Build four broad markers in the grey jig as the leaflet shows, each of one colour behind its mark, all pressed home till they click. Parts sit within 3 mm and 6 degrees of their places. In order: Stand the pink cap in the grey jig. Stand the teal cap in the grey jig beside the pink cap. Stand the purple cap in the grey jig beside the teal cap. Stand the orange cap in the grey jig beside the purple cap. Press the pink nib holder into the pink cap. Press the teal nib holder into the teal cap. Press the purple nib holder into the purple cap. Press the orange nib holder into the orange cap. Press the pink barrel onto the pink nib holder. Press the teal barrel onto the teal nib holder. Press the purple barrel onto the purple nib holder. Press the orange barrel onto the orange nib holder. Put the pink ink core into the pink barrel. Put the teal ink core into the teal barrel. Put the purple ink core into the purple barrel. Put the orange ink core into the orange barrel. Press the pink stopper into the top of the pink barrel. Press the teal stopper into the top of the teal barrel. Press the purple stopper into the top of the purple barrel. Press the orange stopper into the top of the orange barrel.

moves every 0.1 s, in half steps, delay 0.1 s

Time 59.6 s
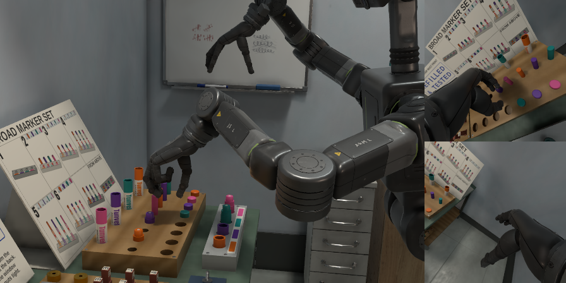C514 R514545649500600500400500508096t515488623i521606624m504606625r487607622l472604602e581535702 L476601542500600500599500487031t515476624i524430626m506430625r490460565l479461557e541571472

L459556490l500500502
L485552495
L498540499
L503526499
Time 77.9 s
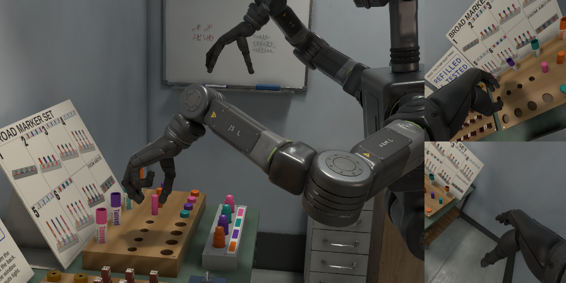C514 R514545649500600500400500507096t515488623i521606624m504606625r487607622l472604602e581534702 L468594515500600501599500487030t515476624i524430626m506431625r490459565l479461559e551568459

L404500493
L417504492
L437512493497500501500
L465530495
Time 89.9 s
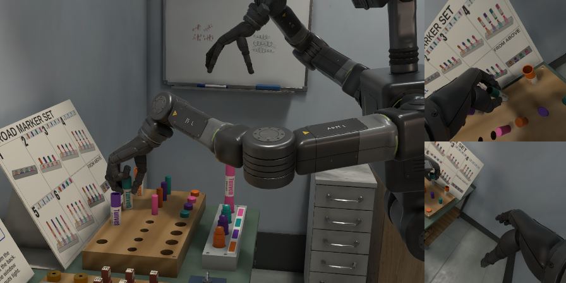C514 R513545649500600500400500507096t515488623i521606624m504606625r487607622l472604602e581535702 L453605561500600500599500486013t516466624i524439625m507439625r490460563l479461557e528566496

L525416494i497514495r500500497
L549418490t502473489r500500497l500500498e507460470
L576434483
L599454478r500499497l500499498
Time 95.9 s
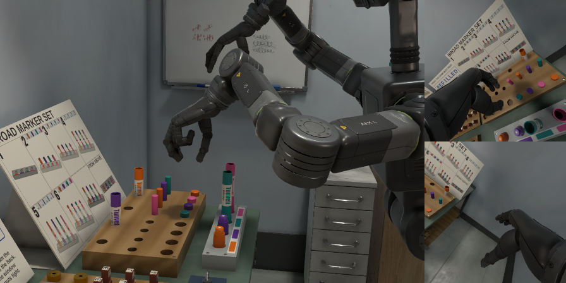C514 R513545649500600500400500507096t515488623i521606624m504606625r487607622l472604602e581534702 L486580544498600499599501487030t515475624i524431625m506430625r490460565l478461559e540556470

L388512475500500500500
L388522475
L394532477502500501500
L406548478
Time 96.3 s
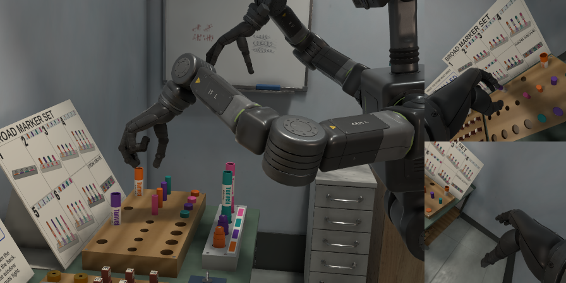C514 R514545649500600500400500507096t515488623i521606624m504606625r487607622l472604602e581535702 L463584539500600499599500487030t515475624i524431625m506430625r490460566l478461559e536558476

L428562484
L460574490499500502500e495526515
L484576497
L497568496
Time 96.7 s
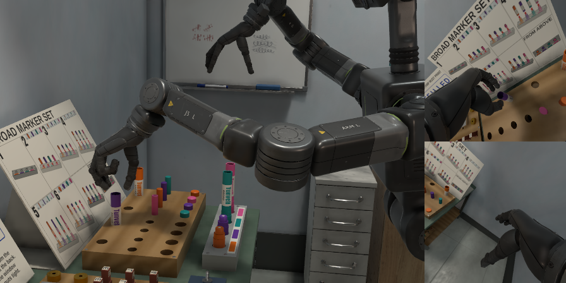C514 R513545649500600500400500507096t515488623i521606624m504606625r487607622l472604602e581535702 L450597537501600500599499487030t515475624i524431625m506430625r490460566l478461559e533562482

L503554499
L503536499
L502520501
L503508499
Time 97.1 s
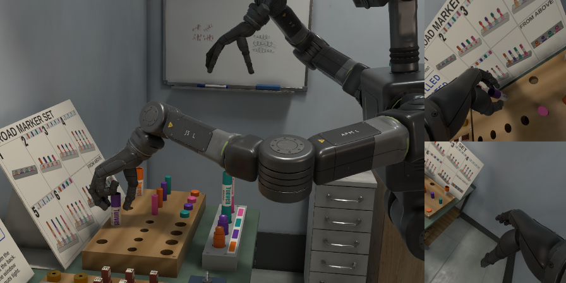C514 R514545649500600500400500507096t515488623i521606624m504606625r487607622l472604602e581535702 L450607537500600500599500487030t515475624i524431625m506430625r490460566l478461559e534567482

hold
hold
hold
Lt500496500i500504500m500504500
Lt500495500
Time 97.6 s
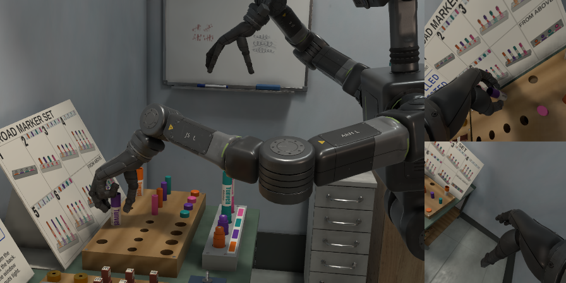C514 R514545649500600500400500507096t515488623i521606624m504606625r487607622l472604602e581535702 L450608537500600500599500487030t515475624i524431625m506430625r490460566l478461559e534568482

Li500504500m500504500
Lt500496500i500504500m500504500
Lt500496500i500504500m500504500
Li500504500m500504500
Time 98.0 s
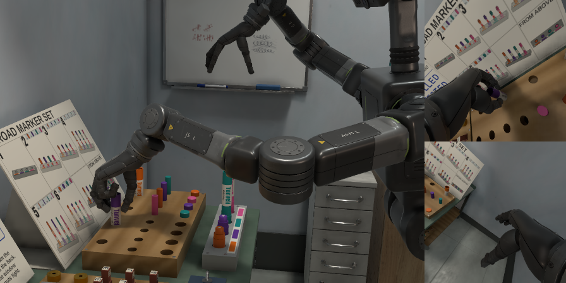C514 R514545649500600500400500507096t515488623i521606624m504606625r487607622l472604602e581535702 L450608537500600500599500487019t515470624i524436625m506436625r490460566l478461559e534568482

Lt500501500i500505500m500504500
Lt500499500i500501500m500501500
Lt501487496i499504498m500504498r500500499l501500499
L501490498t502476491i498508496m499507496r500500497l501500497
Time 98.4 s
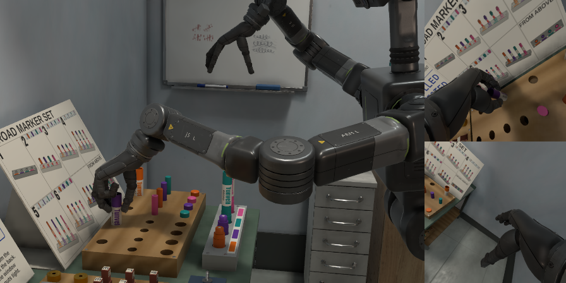C514 R514545649500600500400500507096t515488623i521606624m504606625r487607622l472604602e581535702 L450607537500600500599500487017t515471625i524439626m506439625r490460566l478461559e534568482

L501476498t503471488i498512495m499511494
L503454499i498513495m499512494r500500497
L509436500t502476490i498514495r500500497l501500498
L527428499l501500498
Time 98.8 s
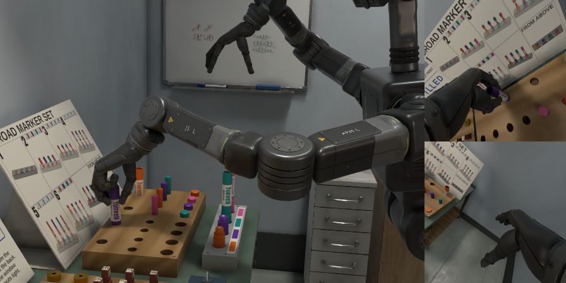C514 R513545649500600500400500507096t515488623i521606624m504606625r487607622l472604602e581535702 L450602537500600500599500487012t516466623i524438625m505439624r490460563l479461556e534566482

L553432496r500500497l500500498e513470468
L582446494r500499497l500500498e525478452
L601462492501502498500e535488444
L612478492r500499497l500499498e540496443
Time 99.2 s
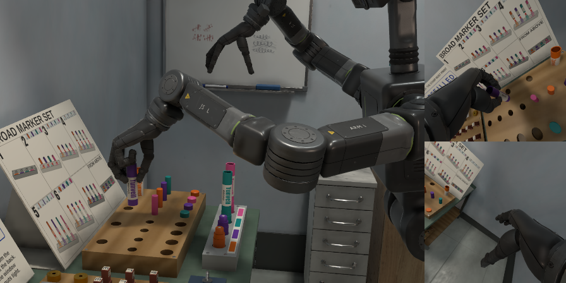C514 R514545649500600500400500507096t515488623i521606624m504606625r487607622l472604602e581535702 L462589536499600500599501487012t516466623i524438625m505439624r490460559l479460554e536561476

L619490491e544498443
L618498493
L618502493i497514495r500499499l500499499
L612510492
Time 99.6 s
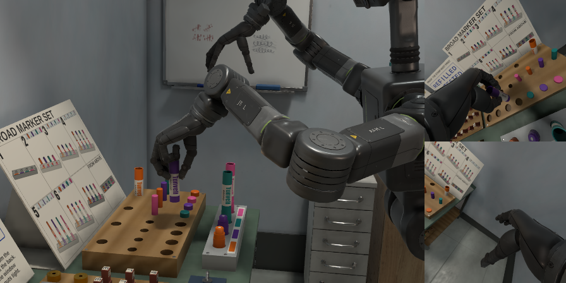C514 R514545649500600500400500507096t515488623i521606624m504606625r487607622l472604602e581534702 L485587535499600500599501486012t516466623i524438625m505439624r490459557l478459552e545560464

L603512493
L584512495r499499499l500499499
L565514497
L545516499
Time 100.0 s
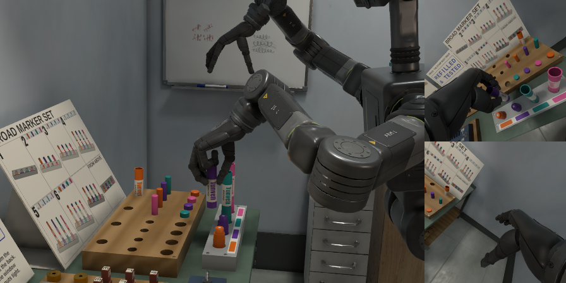C514 R514545649500600500400500507096t515488623i521606624m504606625r487607622l472604602e581534702 L504590533499600500599501486012t516466623i524438625m505439624r490458556l478458551e553561457

L525516498
L512512499
L504506500
R503498499
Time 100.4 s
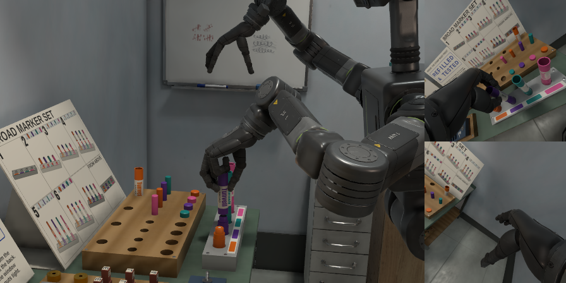C514 R513545649500600500400500507096t515488623i521606624m504606625r487607622l472604602e581534702 L508593533500600500599500486012t516466623i524438625m505439624r489458556l478458551e555562455

hold
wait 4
L504498500501500503500
L507498499501500507500e509494491
L508502497502500510500
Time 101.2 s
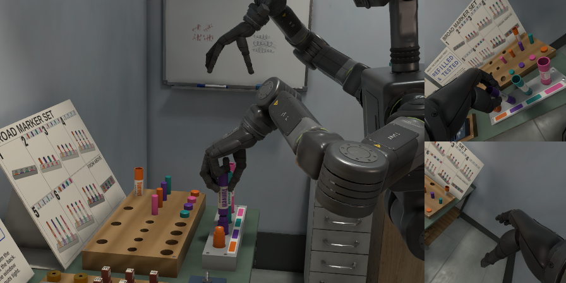C514 R513545649500600500400500507096t515488623i521606624m504606625r487607622l472604602e581535702 L509593533499600501599501486012t516466623i524438625m505439624r489458556l478458551e555563455

L505506498
L504510500
L503510499
L501508498
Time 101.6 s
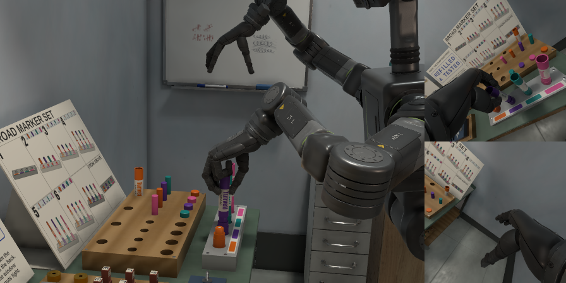C514 R514545649500600500400500507096t515488623i521606624m504606625r487607622l472604602e581535702 L509595533496600501599505486012t516466623i524438625m505439624r489458556l478458551e557563454

L501508498t501476491i498515495r500499500
L503510499
L503512499
L503514499
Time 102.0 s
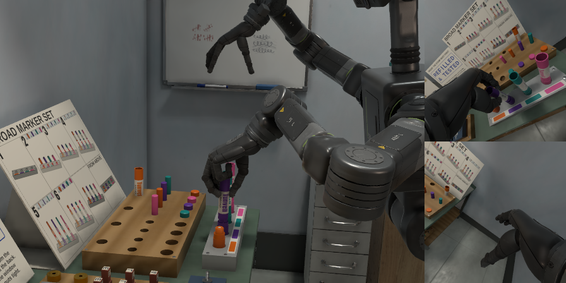C514 R514545649500600500400500507096t515488623i521606624m504606625r487607622l472604602e581535702 L509596533495600501599505486012t514466624i524439625m505439624r490457556l478458551e557563453

L501516498
L501518498
L501520498
L503524499t504475490
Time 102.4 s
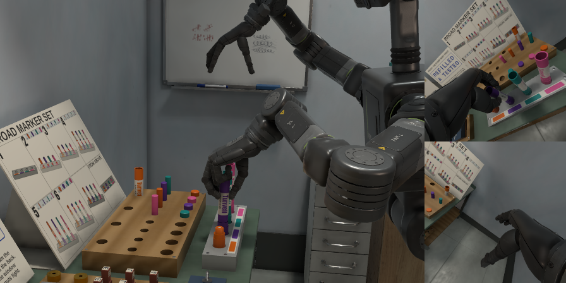C514 R514545649500600500400500507096t515488623i521606624m504606625r487607622l472604602e581535702 L509597533495600502599506486012t514467624i525440625m505439624r490457556l478458551e558564453

L501524498
L504524497
L500500500500500500500t504474490i497511496m500511496
L501498498499500497500
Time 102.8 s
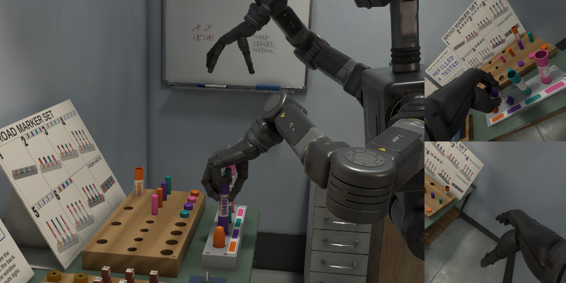C514 R514545649500600500400500507096t515488623i521606624m504606625r487607622l472604602e581535702 L509598533494600502599506486012t514466624i525440625m505439624r490457556l478458551e558565453

hold
hold
hold
hold
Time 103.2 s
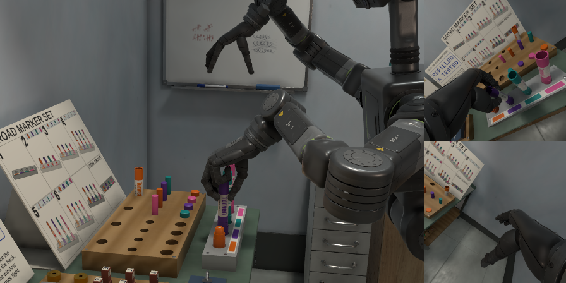C514 R514545649500600500400500507096t515488623i521606624m504606625r487607622l472604602e581535702 L509598533495600501599505486012t514466624i524439625m505438624r490457556l478458551e557564453

L503502499t504476490
L504502497501498498500t502488496i499506498m500506498
L504500497t500501500i500499500m500500501
Lm500499500
L503498499t500501500i500498500m500498500
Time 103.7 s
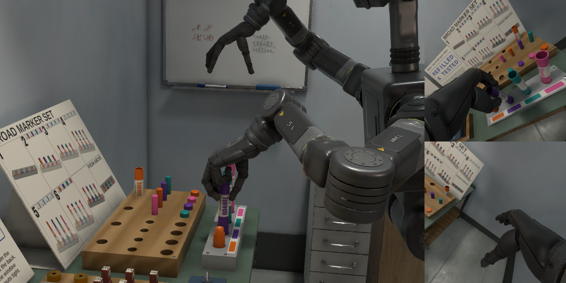C514 R514545649500600500400500507096t515488623i521606624m504606625r487607622l472604602e581535702 L509598533495600502599505486015t514468624i524438625m505438625r490457556l478458551e558564453

L503484499t500501500i500498500m500498500
L502464501t500503500i500497500m500497500
L498434504t501507500i500494500m500493500r500500503l500501501
L491414509i500495500m501495500r500503506l501503503
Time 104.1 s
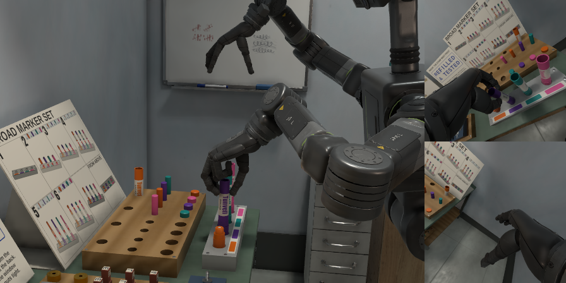C514 R513545649500600500400500507096t515488623i521606624m504606625r487607622l472604602e581535702 L509594533496600502599504487020t514470624i524435625m505435625r490457556l478458551e557563454

L476408524i500497500m501497500r500501504l500501504
L458420542498500499500r500502506l501501503
L441442561r500501505l500500502e430468571
L427462572499500497500l501501505e432470581
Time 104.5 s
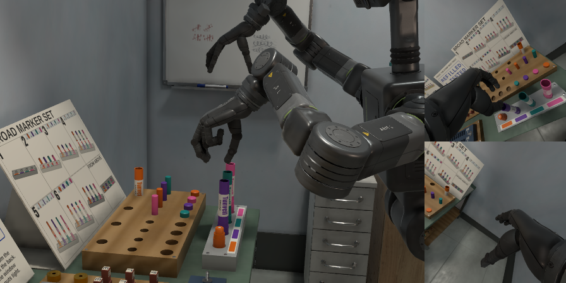C514 R514545649500600500400500507096t515488623i521606624m504606625r487607622l472604602e581535702 L503577539496600501599504486030t515475624i524431625m506431625r490459562l478460555e548557461

L419484579
L419498579r500500501
L419514579500500500500
L420522577
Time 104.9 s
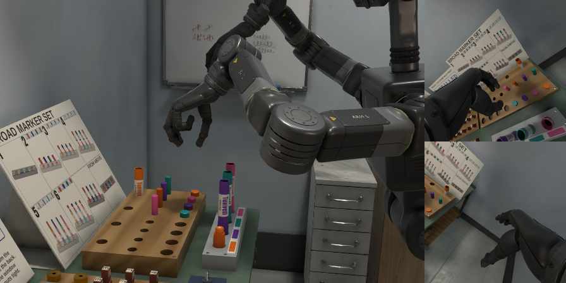C514 R513545649500600500400500507096t515488623i521606624m504606625r487607622l472604602e581534702 L487574555498600501599502486030t515476624i524431625m506431625r490460566l479461559e535553478

L420532577500500500500
L422536574
L422544572
L426550569500500500500
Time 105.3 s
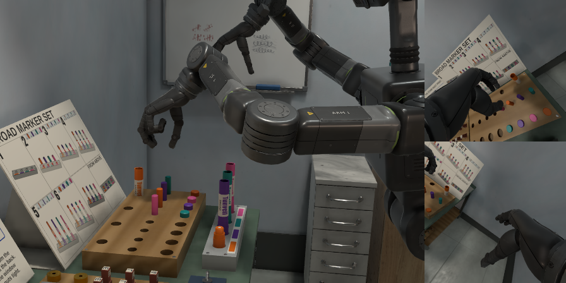C514 R514545649500600500400500507096t515488623i521606624m504606625r487607622l472604602e581534702 L470580571500600500599500486030t515476624i524431625m506431625r490460566l479461559e528554496

L435558560e486514582
L445564552
L466570530
L485574513
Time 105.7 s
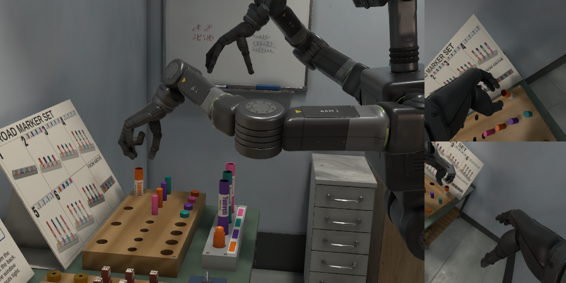C514 R514545649500600500400500507096t515488623i521606624m504606625r487607622l472604602e581534702 L458592584501600499599499486030t515476624i524431625m506431625r490460566l479461559e525557513

L496568500
L499556497
L502538496
L502524496
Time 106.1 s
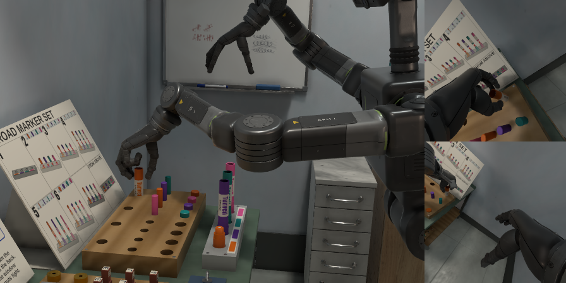C514 R514545649500600500400500507096t515488623i521606624m504606625r487607622l472604602e581534702 L456605585500600500599500486030t515476624i524431625m506431625r490460566l479461559e525564515

hold
L501502498
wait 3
Lt500496500i500504500m500504500
hold
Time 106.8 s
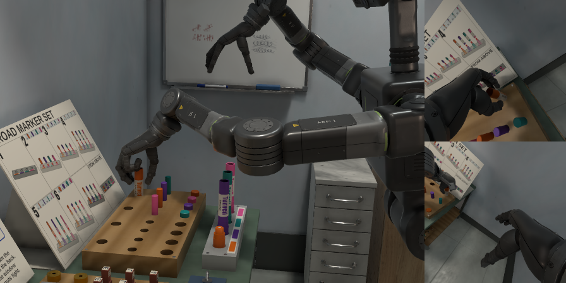C514 R514545649500600500400500507096t515488623i521606624m504606625r487607622l472604602e581534702 L456608585500600500599500486030t515476624i524431625m506431625r490460566l479461559e525566515

Li500504500m500504500
Lt500497500i500504500m500504500
Lt500497500i500504500m500504500
Lt500497500i500504500m500504500
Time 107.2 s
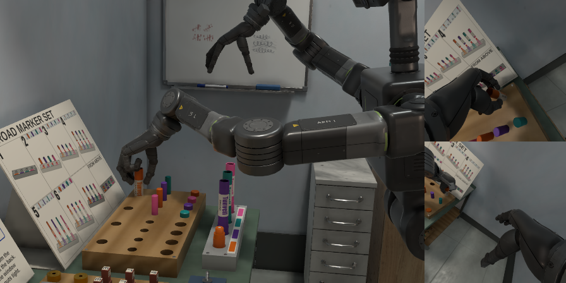C514 R514545649500600500400500507096t515488623i521606624m504606625r487607622l472604602e581534702 L456608585500600500599500486021t515472624i524436625m506435625r490460566l479461559e525566515

Lt500497500i500504500m500504500
Lt500501500i500504500m500499500
Lt501500500i500501500m500501500
Lt501489497i499504499m500505498r500500499l500500499
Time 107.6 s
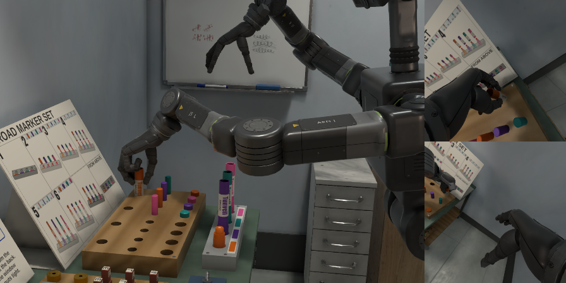C514 R514545649500600500400500507096t515488623i521606624m504606625r487607622l472604602e581534702 L456608585500600500599500486017t515471624i524440625m506438625r490460566l479461559e525566515

Lt502478493i498508497m499510496r500500497l500500497
Ll501500497
Li498510497m499510496r500500497
Lt502482494r500500497l501499498
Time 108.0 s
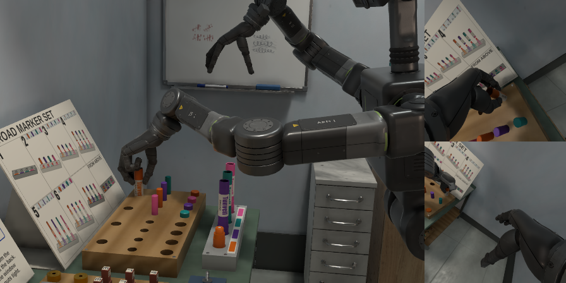C514 R514545649500600500400500507096t515488623i521606624m504606625r487607622l472604602e581534702 L456608585500600500599500486013t515468624i524440625m506439625r490460564l478461557e525566515

Li498510496l501499498
Lr500500497l500500498
L504496497m500509496r500499497l500500498
L504482497
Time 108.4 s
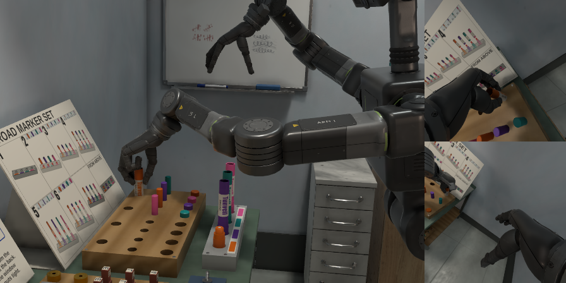C514 R514545649500600500400500507096t515488623i521606624m504606625r487607622l472604602e581534702 L456608585500600500599500486013t515468624i523440625m505440625r490460560l479460554e525566515

L502460496r500499497l500499498
L504432495e496462500
L510414489e496452494
L523408469t501481494i499509497r500499499l500499499e499454469
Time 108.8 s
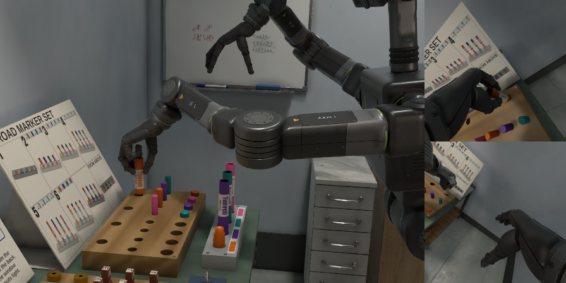C514 R513545649500600500400500507096t515488623i521606624m504606625r487607622l472604602e581534702 L457599584500600500599500486013t515468624i523440625m506440625r490459557l478459552e525563515

L540412448
R502498496 L555430424t501480493i498510497
L566448411t502477492i498511496m500511495r500499499
L571470405t503475490i497512495m500512494
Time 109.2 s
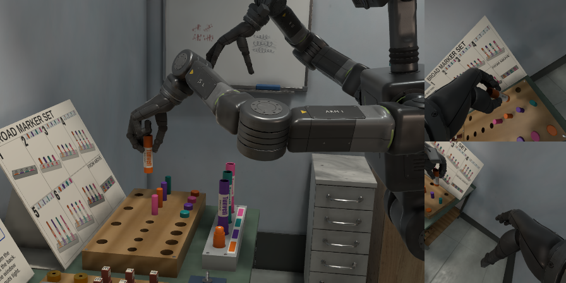C514 R514545649500600500400500507096t515488623i521606624m504606625r487607622l472604602e581535702 L465583573499600500599501486013t514468624i524440625m506440625r490458557l478458551e526555504

L573482404t503474489i498513495m500513494
L576494403e544502397
L577502401t503474490
L575510400
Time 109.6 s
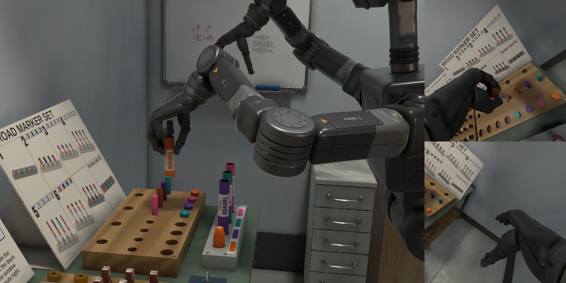C514 R514545649500600500400500507096t515488623i521606624m504606625r487607622l472604602e581535702 L479580554499600500599501486012t515468624i524441625m506439625r490458556l478458551e533556483

L574516402
L573522404
L573526404
L567528412
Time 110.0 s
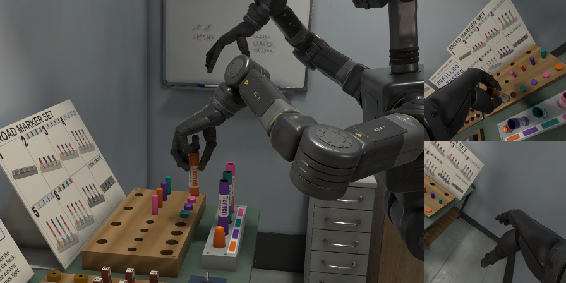C514 R514545649500600500400500507096t515488623i521606624m504606625r487607622l472604602e581535702 L494583534499600500599501486012t514468624i525441625m506439625r490458556l478458551e546558463

L560532422
L548532439
L535530454
L520524476
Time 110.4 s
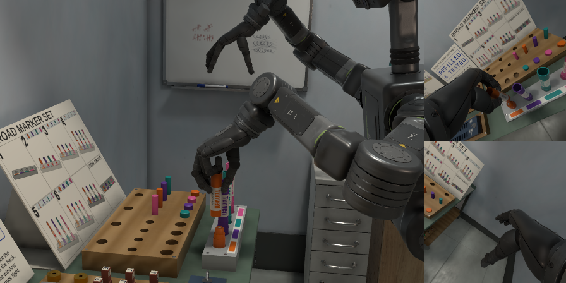C514 R514545649500600500400500507096t515488623i521606624m504606625r487607622l472604602e581535702 L505590519499600500599501486012t514468624i525441625m506439625r490458556l478458551e564560448

L510518489
L504510497
hold
hold
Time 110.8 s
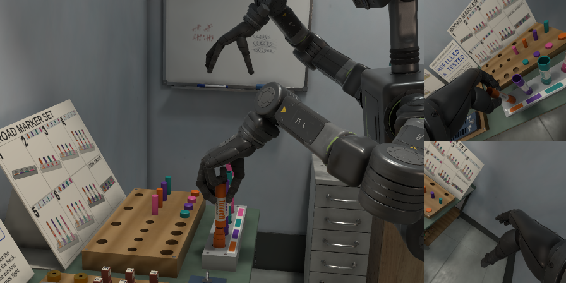C514 R513545649500600500400500507096t515488623i521606624m504606625r487607622l472604602e581535702 L507593517500600500599500486012t514468624i525441625m506439625r490458556l478458551e570561445

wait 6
L503498504499500502500
L503500504497500505500
L503504504
L502508501
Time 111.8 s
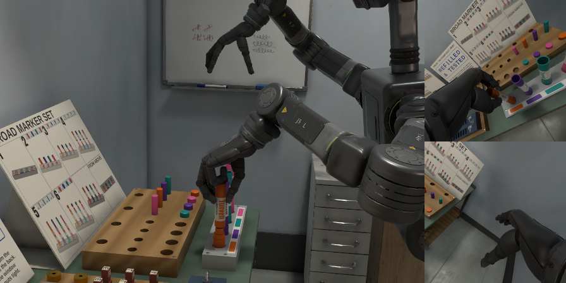C514 R513545649500600500400500507096t515488623i521606624m504606625r487607622l472604602e581535702 L507594517498600499599502486012t514468624i525441625m506439625r490458556l478458551e569561446

L502510501
L503510499
L503508499
L503510499
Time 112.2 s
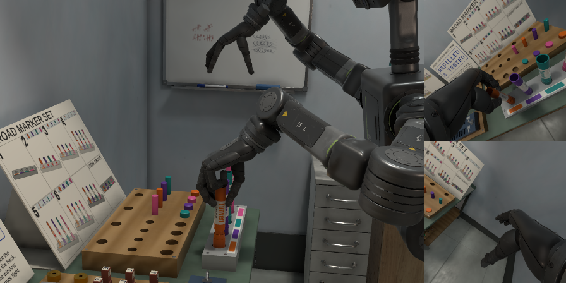C514 R514545649500600500400500507096t515488623i521606624m504606625r487607622l472604602e581535702 L507595517497600499599502486012t514468624i525441625m506439625r490458556l478458551e570562445

L502512501
L500514500
L502516501
L503518499t504474490i497513495e506498496
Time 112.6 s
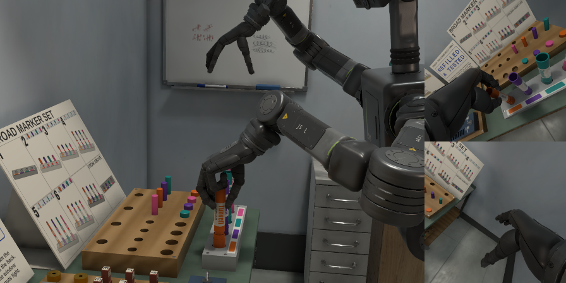C514 R514545649500600500400500507096t515488623i521606624m504606625r487607622l472604602e581535702 L506597517497600499599503486012t514468624i525441625m506440625r490458556l478458551e570562445

L503520499
L502522496
L501524498
L503524499
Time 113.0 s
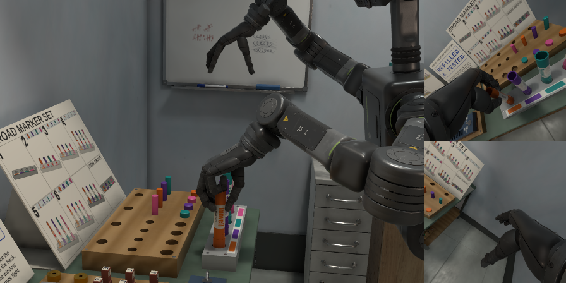C514 R514545649500600500400500507096t515488623i521606624m504606625r487607622l472604602e581535702 L506598517496600499599503486012t515468624i524441625m506440625r490458556l478458551e570562445

L503528499
L501498498
L501498498499500497500
hold
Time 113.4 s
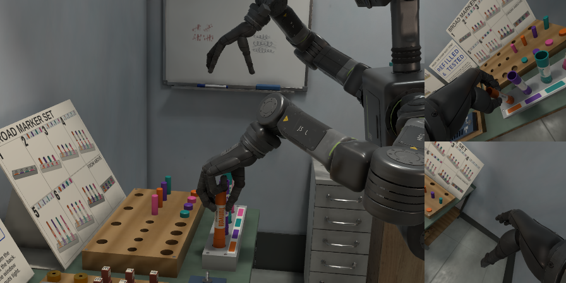C514 R514545649500600500400500507096t515488623i521606624m504606625r487607622l472604602e581535702 L506598517497600499599503486013t515468624i524441625m506440625r490458556l478458551e570562445

hold
hold
hold
R500500500 L503500499501500498500t501486496i498506498m500506498
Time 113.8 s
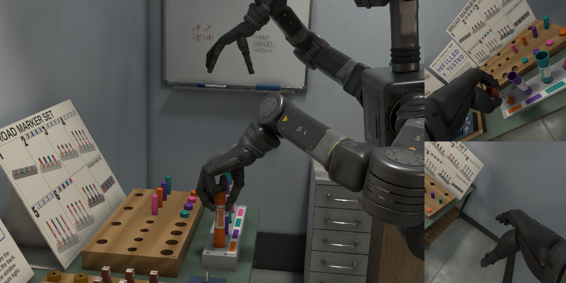C514 R514545649500600500400500507096t515488623i521606624m504606625r487607622l472604602e581535702 L506598517497600499599503486012t515468624i524441625m506440625r490458556l478458551e570562445

Lt500499500i500501500m500501500
L503500499t500501500i500499500m500499500
L503498499t500501500i500498500m500498500
L503484499t500501500i500497500m500498500
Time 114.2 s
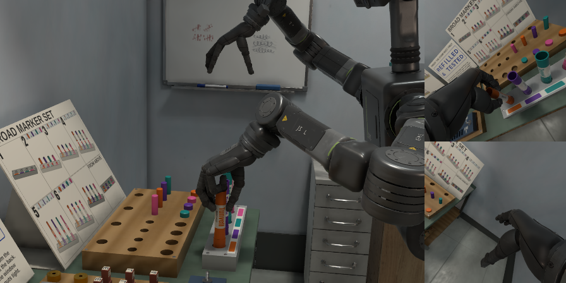C514 R513545649500600500400500507096t515488623i521606624m504606625r487607622l472604602e581535702 L506598517497600499599502486016t515471624i524440625m506439625r490458556l478458551e570562445

L503468499t500502500i500497500m500497500
L502446501t500506500i500493500m500493500r500500503l501502502
L499432502t500501500i500497500m500497500r500501504l501502503
L491434509r500503505l500502505
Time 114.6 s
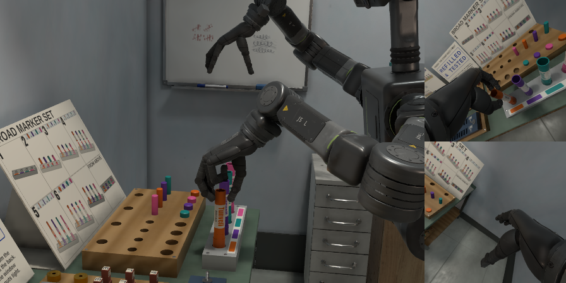C514 R513545649500600500400500507096t515488623i521606624m504606625r487607622l472604602e581535702 L507591517497600499599502486025t514474624i524435625m506434625r490458557l479459552e569560446

L481450518r500502506l500501504
L463474538
L443494555501498498500i499500500r500499503l501500502
L430514569r500500502e419506561
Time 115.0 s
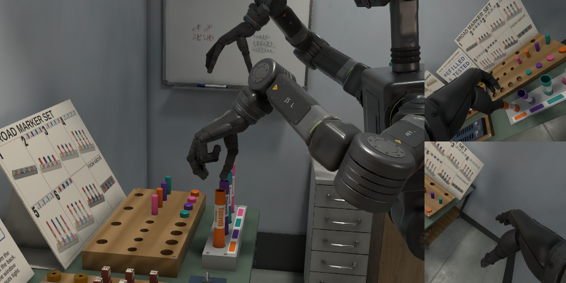C514 R514545649500600500400500507096t515488623i521606624m504606625r487607622l472604602e581535702 L501582523498600499599502486023t515472624i524435625m506434625r490460564l478461557e562558450

L427526572501500498500r500500502l500500502
L428534570l500500502
L429540568
L431544567
